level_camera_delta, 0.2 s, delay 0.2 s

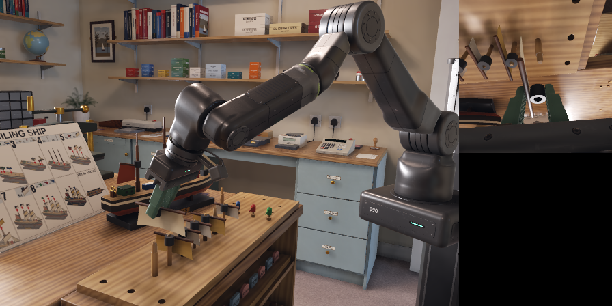R -135 247 725, -39 90 20, -47 0 -88, 26. Base. Camera 403, 0 18 98, 100 -3 0

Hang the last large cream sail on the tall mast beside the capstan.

R501426560501504499492 B500500500
